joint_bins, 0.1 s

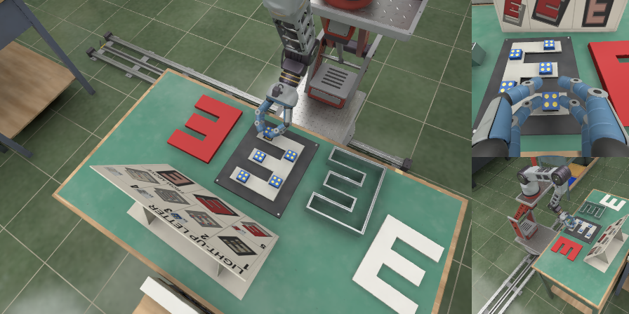R joints 6 66 142 -4 -76 88, 573 -27 61, 74 0 -67, -1 -100 0, 23, tips 18 -19 146, 18 20 146, -18 21 147, -18 -21 147. Torso joints 615. Base. Camera 994 173 801, -35 -29 -89, -52 85 -7

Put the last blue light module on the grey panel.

128 130 127 128 127 128 47 128 128 128 128 128 128 128 127 128 128 128 128 128 128 128 128
